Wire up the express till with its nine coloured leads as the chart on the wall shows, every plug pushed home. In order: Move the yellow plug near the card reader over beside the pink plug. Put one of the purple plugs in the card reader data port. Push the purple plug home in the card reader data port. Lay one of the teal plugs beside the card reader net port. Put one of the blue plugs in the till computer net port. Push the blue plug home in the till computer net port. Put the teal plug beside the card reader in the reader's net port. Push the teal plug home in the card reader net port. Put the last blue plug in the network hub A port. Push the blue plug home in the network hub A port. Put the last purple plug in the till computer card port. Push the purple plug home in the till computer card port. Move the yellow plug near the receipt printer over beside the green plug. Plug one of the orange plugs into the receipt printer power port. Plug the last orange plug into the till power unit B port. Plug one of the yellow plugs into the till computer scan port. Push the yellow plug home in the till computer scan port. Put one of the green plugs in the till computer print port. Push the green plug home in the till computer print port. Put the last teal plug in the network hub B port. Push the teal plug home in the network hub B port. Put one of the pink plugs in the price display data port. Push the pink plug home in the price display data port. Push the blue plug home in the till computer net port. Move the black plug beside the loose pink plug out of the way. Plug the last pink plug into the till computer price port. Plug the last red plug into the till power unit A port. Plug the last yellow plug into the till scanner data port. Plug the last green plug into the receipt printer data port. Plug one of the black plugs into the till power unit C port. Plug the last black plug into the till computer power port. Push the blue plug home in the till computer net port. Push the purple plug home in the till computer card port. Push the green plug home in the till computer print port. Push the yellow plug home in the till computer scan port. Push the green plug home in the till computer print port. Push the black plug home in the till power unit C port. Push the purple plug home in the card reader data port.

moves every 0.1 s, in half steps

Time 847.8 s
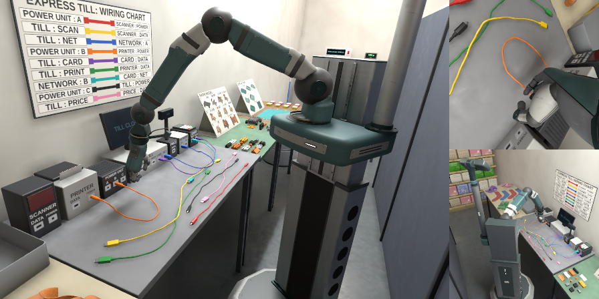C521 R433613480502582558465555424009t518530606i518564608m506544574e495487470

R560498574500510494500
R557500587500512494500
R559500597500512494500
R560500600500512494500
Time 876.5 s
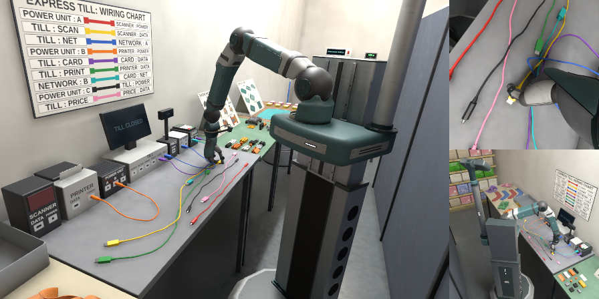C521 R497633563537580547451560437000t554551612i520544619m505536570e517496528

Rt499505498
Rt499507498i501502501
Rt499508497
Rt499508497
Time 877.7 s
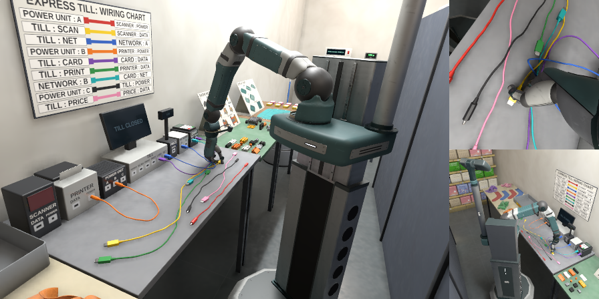C521 R498633562537580547451560437000t550550613i520544619m505536570e517496528

Rt497498502i501501501
Rt496501501i501503502
Rt496504500i501504502
Rt496506499i501505502
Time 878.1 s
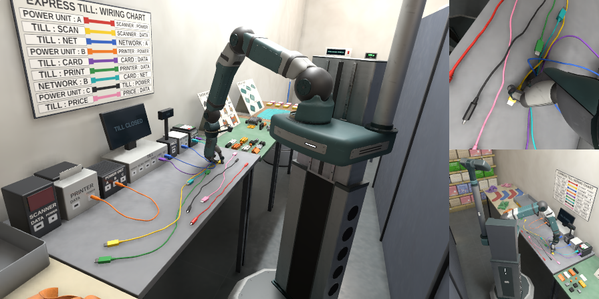C521 R498633563537580547451560437000t551550613i521545620m505536570e517496528

Rt495508498i500504501
hold
hold
hold
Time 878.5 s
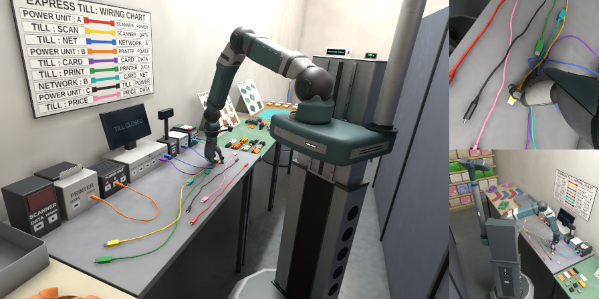C521 R498633563537580547451560437000t550552613i520546620m505536570e517495528

R500502500
hold
hold
R500502498
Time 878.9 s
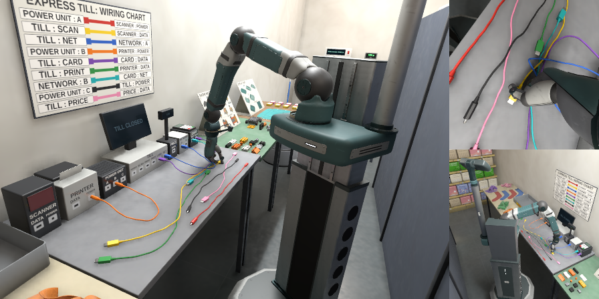C521 R498633563537580547451560437000t550553613i520547620m505536570e517495528

hold
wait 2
R500500500
R500498500
hold
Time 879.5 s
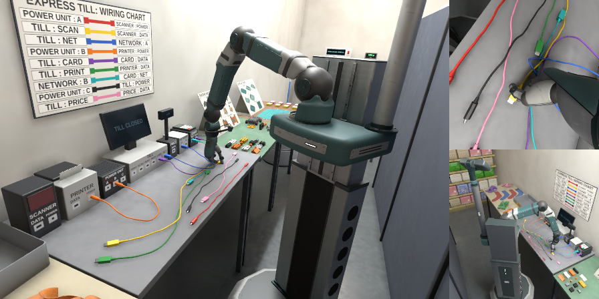C521 R498633563537580547451560437000t550555612i520548620m505536570e517495528

hold
hold
Rt500497501i500496499
Rt500495502
Rt500495502
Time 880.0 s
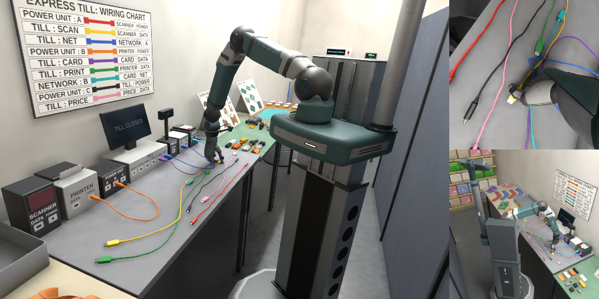C521 R498633563537580548451560437000t551553612i520546620m505536570e517495528

Rt500495502i500496499
Rt500497501
Rt500499500i500499499
Rt500504499i500504501
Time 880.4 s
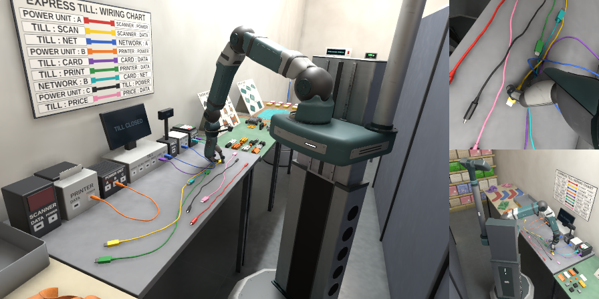C521 R498633563537580548451560437000t552549613i520542619m505536570e517495528

hold
hold
hold
R498486499t513504492i500499499
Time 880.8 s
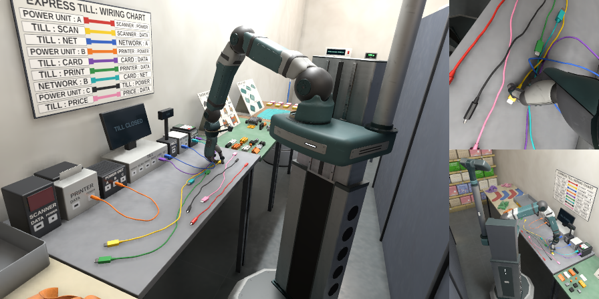C521 R498633563537580548451560437000t553552612i520546620m505536570e517495528

R497474497i500498499
R490468492t512504493
R483470488t504502498
R475468484t499500501i500501500
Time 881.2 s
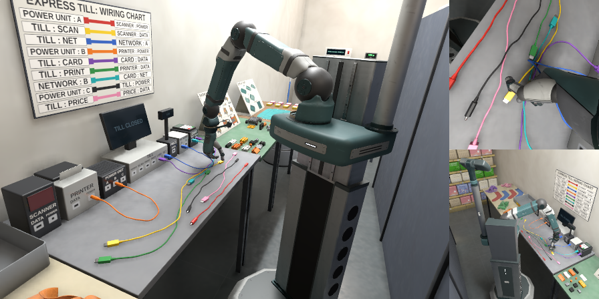C521 R496627561537580548451560437000t566556605i520544619m505536570e517490525

R470468479t497499502
R472468478
R477474483t498500501
R487486491
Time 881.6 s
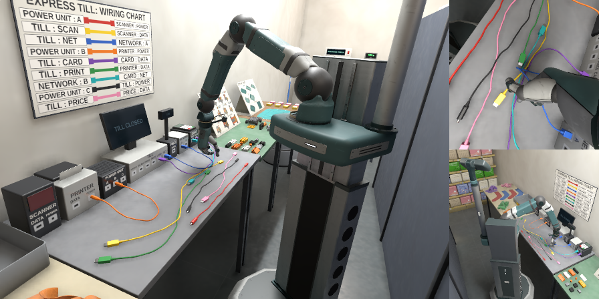C521 R490621557537580548451560437000t563556607i520545619m505536570e516486521

R495496497
hold
hold
Ri500504504
hold
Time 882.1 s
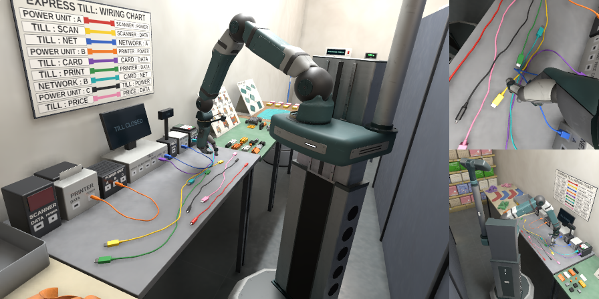C521 R489620557537580548451560437000t563556607i520546620m505536570e516485520

hold
hold
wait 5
Rt491497506i500496496
hold
